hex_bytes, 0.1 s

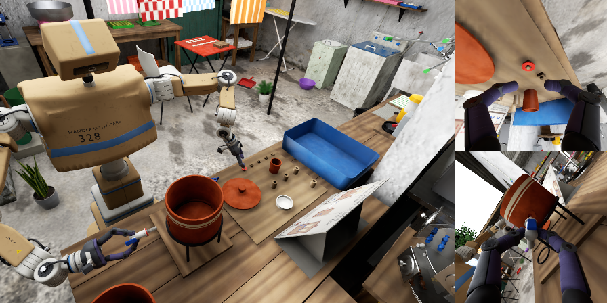R -241 742 408, 89 -14 43, 34 83 -43, 14, tips 0 -15 145, 0 15 146. L 155 844 910, 50 87 3, -6 0 100, 40, tips 0 29 130, 0 -28 131. Base. Camera 907, 6 65 76, 100 -9 0

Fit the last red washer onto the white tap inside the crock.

800800800800800800FFF8008008008008008008067FA7FA800800800AF5800800800800800800800800800
